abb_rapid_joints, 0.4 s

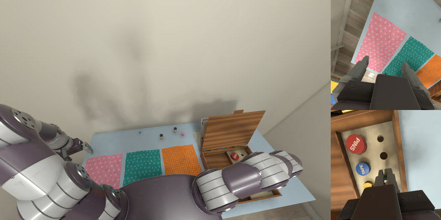R joints 82 66 37 34 20 43 -97, 181 -684 73, 23 1 -97, 0 -100 -1, 13. L joints 41 15 10 119 0 35 -22, 307 404 334, 1 0 -100, 34 -94 0, 94. Torso joints 851. Base. Camera 20 -13 927, 68 -9 -72, -14 -99 0
T_ROB_R: MoveAbsJ [82.1,66.3,37.0,34.1,19.9,42.8,-96.9], vmax, fine, tool0;
T_ROB_R: g_MoveTo 13.0;
T_ROB_L: MoveAbsJ [41.5,15.2,9.7,119.2,0.2,35.4,-21.8], vmax, fine, tool0;
T_ROB_L: g_MoveTo 94.0;
Set_torso [850.6];
Set_base [0.0,0.0,0.0];

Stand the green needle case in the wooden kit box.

T_ROB_R: MoveAbsJ [82.2,67.1,36.9,33.8,20.1,42.4,-97.1], vmax, fine, tool0;
T_ROB_R: g_MoveTo 9.2;
T_ROB_L: MoveAbsJ [41.4,15.2,9.7,119.3,0.2,35.4,-21.8], vmax, fine, tool0;
Set_base [0.0,0.1,0.0];
